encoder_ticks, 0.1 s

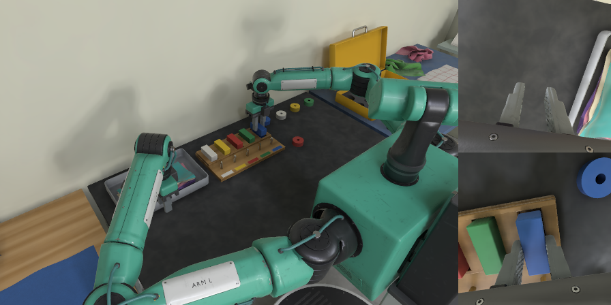R joints 95 28 -98 79 95 -85 51, 688 -153 907, 0 0 -100, -1 -100 0, 27. L joints 97 77 -80 119 -81 103 -46, 460 400 1015, 1 0 -100, 100 0 1, 26. Torso joints 559. Base. Camera -149 629 1748, 60 -45 -65, -60 -80 0
3127,2370,934,2944,3128,1079,2624,27,3150,2919,1136,3405,1129,3219,1520,26,559,0,0,2048

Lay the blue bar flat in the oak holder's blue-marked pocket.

3122,2370,933,2943,3124,1084,2624,22,3150,2919,1136,3405,1129,3219,1520,26,559,0,0,2048
